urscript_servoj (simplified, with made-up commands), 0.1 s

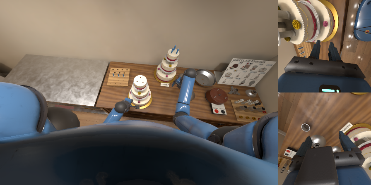R joints 11 15 93 0 -107 -150, 513 -302 235, 0 0 -100, 65 76 1, 94. L joints -26 -29 128 -5 -71 102, 341 103 223, 46 -13 -88, -85 22 -48, 30. Torso joints 835. Base. Camera 87 1 979, 43 5 -90, 11 -99 0
right: servoj([0.1907, 0.2596, 1.6170, 0.0016, -1.8757, -2.6179])
right: rq_move(0)
left: servoj([-0.4578, -0.4976, 2.2317, -0.0848, -1.2435, 1.7791])
left: rq_move(174)
set_torso([0.835])
set_base([0.000, 0.000, 0.0000])

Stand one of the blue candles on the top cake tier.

right: servoj([0.1942, 0.2584, 1.6194, 0.0011, -1.8774, -2.6217])
left: servoj([-0.4691, -0.4993, 2.2343, -0.0907, -1.2454, 1.7902])
set_base([0.026, 0.047, -0.0001])
